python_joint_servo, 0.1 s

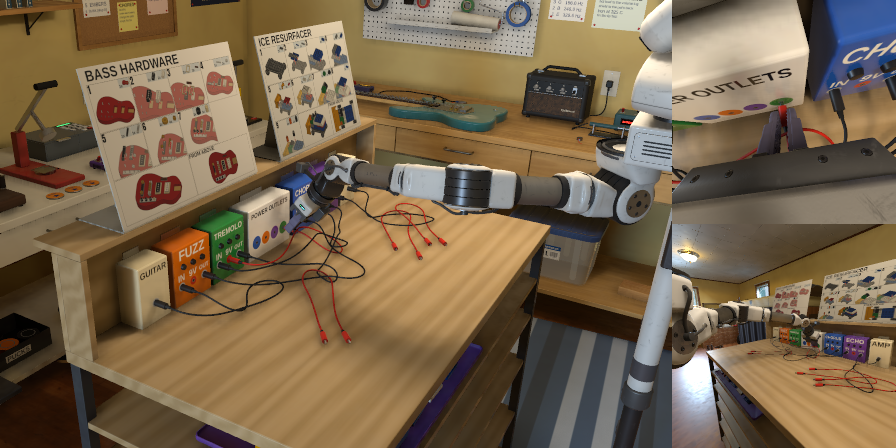R joints -49 98 103 75 98 46 -32, 975 140 905, 61 0 -79, -1 -100 0, 11. Torso joints 621. Base. Camera 113 1501 1600, 44 -81 -39, -87 -49 3
arm.servo_j([-0.862, 1.705, 1.804, 1.301, 1.714, 0.796, -0.562])
arm.gripper.move(0.011)
torso.move(0.621)
base.move(0.000, 0.000, 0.000)

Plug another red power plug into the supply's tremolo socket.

arm.servo_j([-0.846, 1.695, 1.802, 1.272, 1.719, 0.779, -0.554])
arm.gripper.move(0.006)
